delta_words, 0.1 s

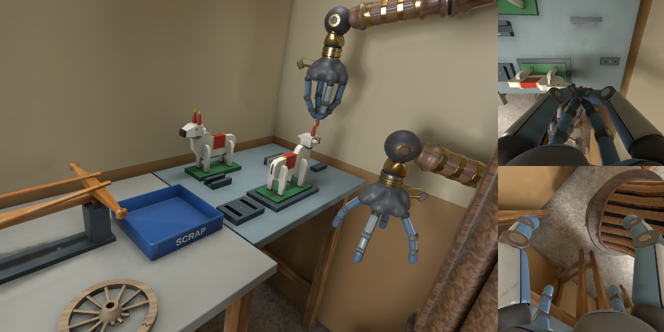R 410 486 709, 1 100 0, -63 0 -78, 195, tips 0 -110 179, 109 0 179, 0 109 179, -109 0 179. L 261 206 999, 0 100 2, -1 -2 100, 3, tips 0 11 179, 11 0 179, 0 -12 179, -12 0 179. Base. Camera 1273, 4 39 92, 99 -11 0

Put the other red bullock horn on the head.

R right 0t500500500 L left 26 up 14 near 37 tipnear 1 close 3t500497498i493500496m500506497r506500496 B500500500
